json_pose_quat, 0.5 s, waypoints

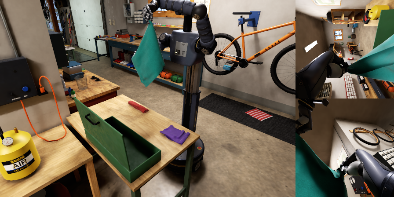R 528 -106 599, 94 24 24, -2 -67 74, 0, tips 16 42 126, 23 52 126, 6 49 126, -13 47 122, -28 49 110. L 537 65 837, 34 75 -57, -94 30 -17, 0, tips 14 -48 123, 24 -54 127, 3 -45 124, -12 -47 122, -28 -49 109. Base. Camera 1371 953 926, -59 -66 -46, -74 68 -2
{"right": {"position": [0.528, -0.106, 0.599], "rotation": [0.242, 0.523, 0.328, 0.749], "gripper": 0.000, "thumb": [0.016, 0.042, 0.126], "index": [0.023, 0.052, 0.126], "middle": [0.006, 0.049, 0.126], "ring": [-0.013, 0.047, 0.122], "little": [-0.028, 0.049, 0.110]}, "left": {"position": [0.537, 0.065, 0.837], "rotation": [0.412, -0.556, 0.692, 0.207], "gripper": 0.000, "thumb": [0.014, -0.048, 0.123], "index": [0.024, -0.054, 0.127], "middle": [0.003, -0.045, 0.124], "ring": [-0.012, -0.047, 0.122], "little": [-0.028, -0.049, 0.109]}, "base": [0.000, 0.000, 0.000]}

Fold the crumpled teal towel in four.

{"right": {"position": [0.526, -0.138, 0.589], "rotation": [0.139, 0.570, 0.388, 0.711], "thumb": [0.019, 0.077, 0.109], "index": [0.018, 0.031, 0.117], "middle": [0.005, 0.039, 0.121], "ring": [-0.013, 0.048, 0.122]}, "left": {"position": [0.536, 0.079, 0.777], "rotation": [0.347, -0.600, 0.707, 0.142], "thumb": [0.019, -0.073, 0.108], "index": [0.019, -0.031, 0.116], "middle": [0.005, -0.039, 0.121]}}
